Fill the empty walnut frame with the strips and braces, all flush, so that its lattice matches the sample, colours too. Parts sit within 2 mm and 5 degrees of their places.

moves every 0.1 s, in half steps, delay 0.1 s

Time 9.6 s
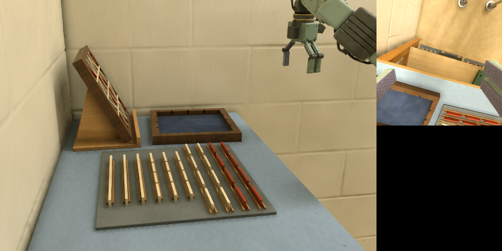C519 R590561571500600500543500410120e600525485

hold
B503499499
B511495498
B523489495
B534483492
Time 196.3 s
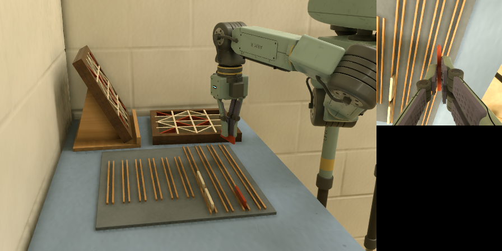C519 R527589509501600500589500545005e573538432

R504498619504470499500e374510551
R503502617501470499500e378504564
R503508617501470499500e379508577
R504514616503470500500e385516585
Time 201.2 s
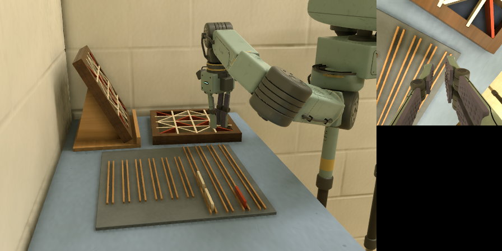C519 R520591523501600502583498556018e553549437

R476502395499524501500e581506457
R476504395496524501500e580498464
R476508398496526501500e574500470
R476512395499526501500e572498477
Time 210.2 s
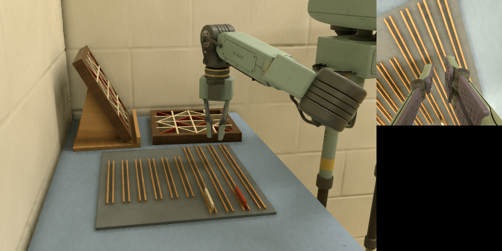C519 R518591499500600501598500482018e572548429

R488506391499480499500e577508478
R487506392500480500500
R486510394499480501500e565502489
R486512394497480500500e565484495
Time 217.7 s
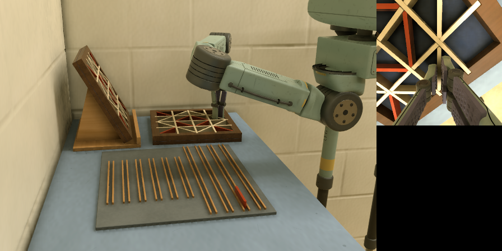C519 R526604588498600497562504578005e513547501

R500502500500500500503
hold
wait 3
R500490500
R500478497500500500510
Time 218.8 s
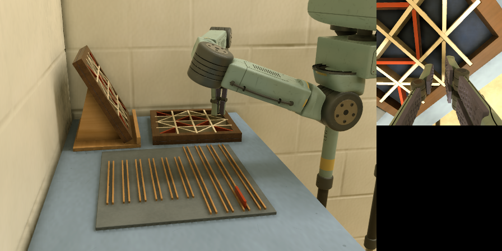C519 R526598583498600497565503576018e515544493

R502474397499516499500e524516398
R504482393500518497500
R504488393500516497500
R504490390499516499500e553510394
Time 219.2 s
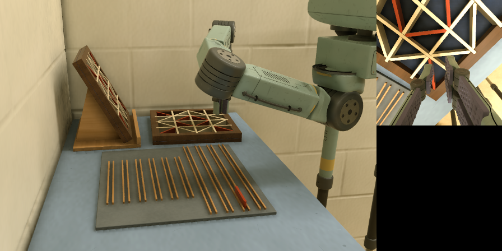C519 R526592562498600499573502568018e521548471

R503492388499516499500e569500393
R504494393499518499500e582492398
R504496390499518499500e594494399
R504498390499518499500e604490409
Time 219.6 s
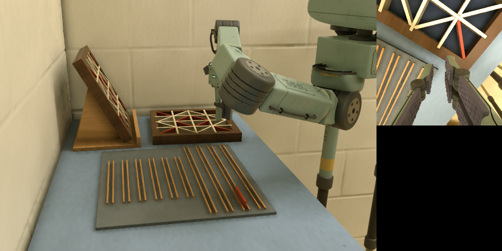C519 R527591539498600499581502559018e538548449

R504500390499516499500e604508415
R504500390499516499500e611508425
R504502390499516499500e621504432
R503502391499518499500e631486448
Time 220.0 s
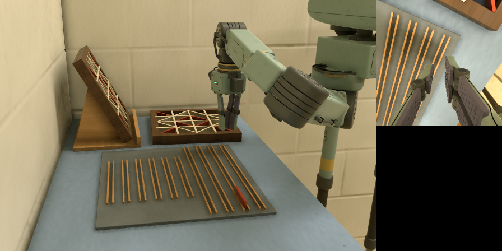C519 R528591517498600499587502549018e561549432

R504502390499518499500e632492455
R504504390499516499500e626492469
R504508393499516499500e606510477
R504508390499516499500e603508486
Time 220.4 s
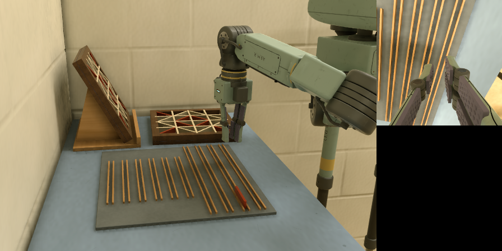C519 R529591494499600499592501538018e587549425

R504510393500516500500e598500497
R503512391500516500500e593498501
R503516394499518499500e572514499
R503520394499518499500e568506504
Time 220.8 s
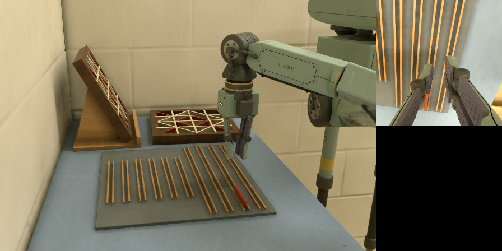C519 R529593475499600500596501529018e602550424

R502522408497514500500e552504505
R502520428499510501500e535514502
R501522449499508501500
R500522466499506499500
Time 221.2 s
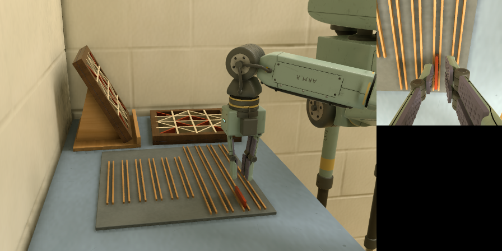C519 R530597455500600500598500519018e613553424

R500514486
R499508496
R500504500499500501500
R500502500
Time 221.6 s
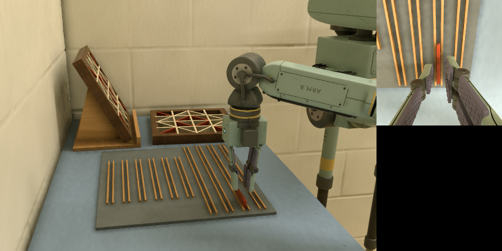C519 R530601451500600500599500516018e615555424

hold
hold
R499512501
R499522501
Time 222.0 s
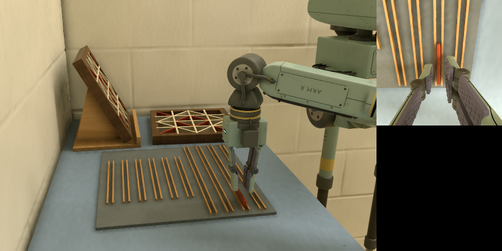C519 R530602451500600499599500516018e615556424

R500524500
R500516500500500500482
R500508500
R500504500
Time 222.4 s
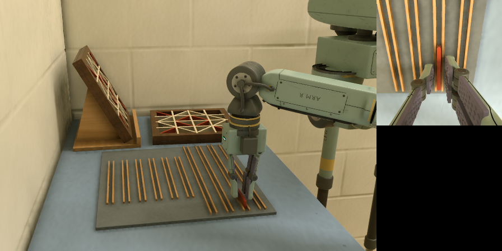C519 R530605451500600500599500516015e615557424

hold
hold
hold
hold
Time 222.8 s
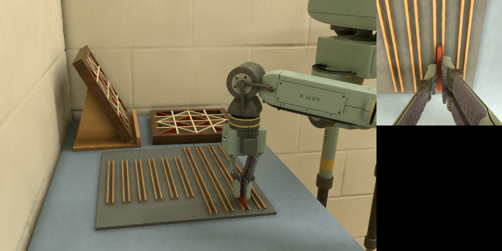C519 R530605451500600499599500516005e615558424

hold
R501502499
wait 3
R500492500
R500480503
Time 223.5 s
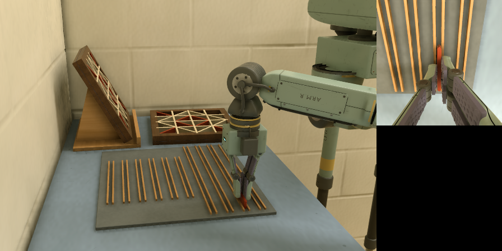C519 R530605451500600500599500516005e615557424

R498464516500494500500
R498456533500484500500
R497458559501474501500
R496464579503466500500
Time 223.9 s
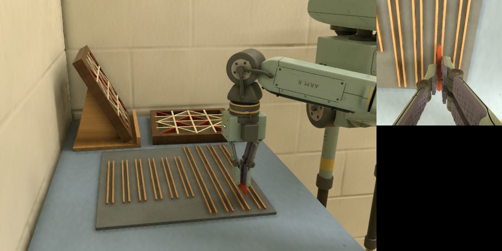C519 R530597457499600499596501526005e613551425

R496472590503462500500
R496478590501462499500
R498484589501462501500e455462511
R496486590501460501500e445480504
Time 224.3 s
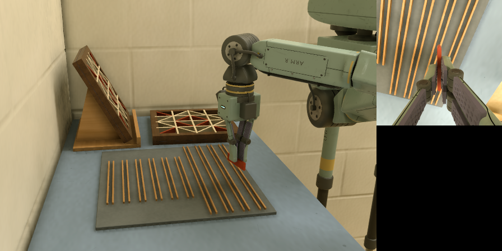C519 R529592474500600499588500548005e607543427

R496490590503460500500e432496499
R495492589503462500500e428490506
R496492590503462500500e424488511
R498492589503460500500e416496512
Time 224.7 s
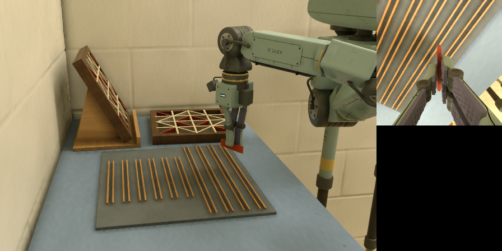C519 R528590495499600500568501573005e590538429

R496494588503460500500e408502515
R496498588503462500500e406502522
R496496590501462501500e401502530
R496496590501460501500e399502537
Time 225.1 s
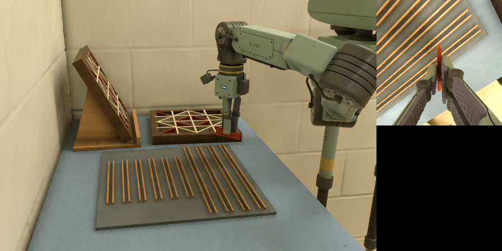C519 R528589513499600500546500589005e571538433

R495498592503460500500e398502544
R496500590503460500500e402504551
R496500590503460500500e403508558
R496500588503460500500e409510564
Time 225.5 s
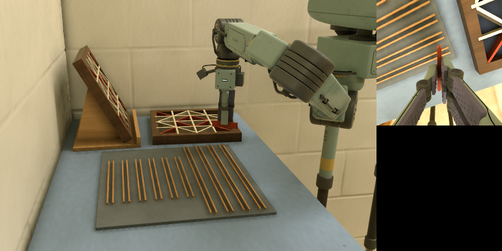C519 R527589530499600501522500598005e554537441

R496502588503460500500e412512570
R496502590501460501500e416510577
R496502588501462501500e431500578
R496502590503460500500e438500583
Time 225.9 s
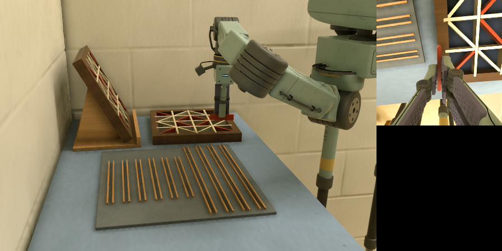C519 R526589550498600501491499600005e533539460

R496504590503460500500e444502586
R496506590503460500500e445510587
R496506590503460500500e452510589
R495508589503462500500e457516587
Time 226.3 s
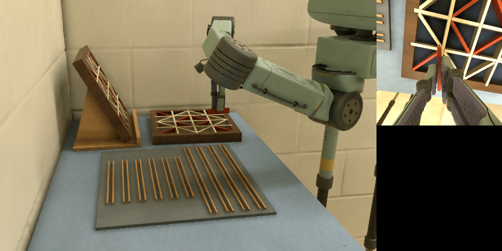C519 R526590569499600501462498593005e521540479

R496510588501462501500e468506585
R496510588501462501500e481490583
R496512588504462501500e482502585
R496514588504462501500e479520585
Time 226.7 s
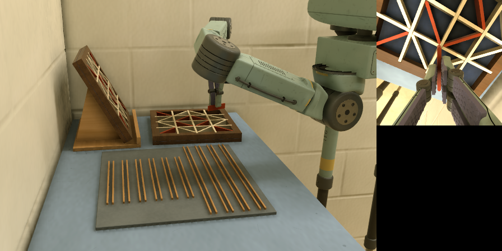C519 R525592587498600501439498579005e516540497

R496520576503466500500e484520575
R496520565503472500500e492508561
R497518545503480500500
R498518530501486501500
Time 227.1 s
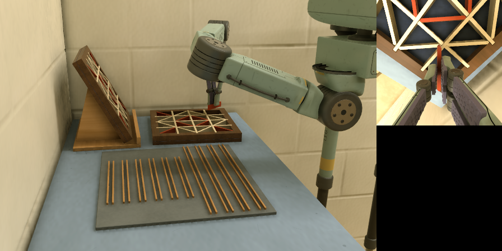C519 R525596601498600502424497565005e514543511

R498516516501492501500
R499510507
hold
hold
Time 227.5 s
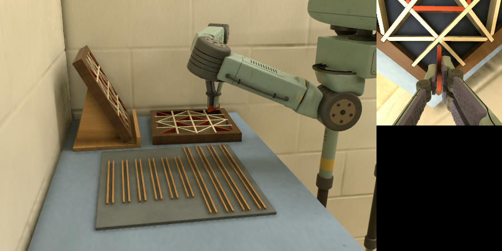C519 R524598603497600502422496562005e514543513

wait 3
R500506497
R500512497
R499514499
R500510500
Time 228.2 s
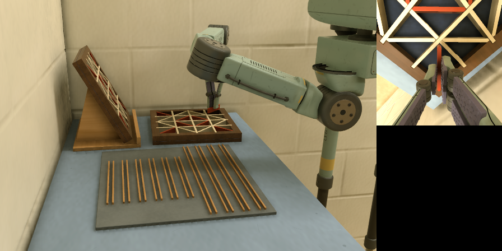C519 R524599603497600502422496562005e513544512

R501508501
R501506501
R501512501
R500516500
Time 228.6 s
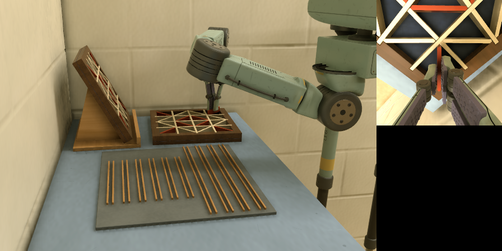C519 R524601603497600502422496562005e513545512

R500518500
R500516500
hold
hold
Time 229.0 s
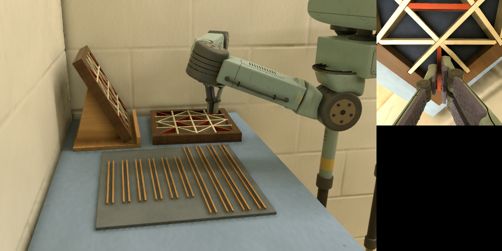C519 R524605603497600503422496562005e513546512

R500502500500500500510
R500502500500500500503
hold
hold
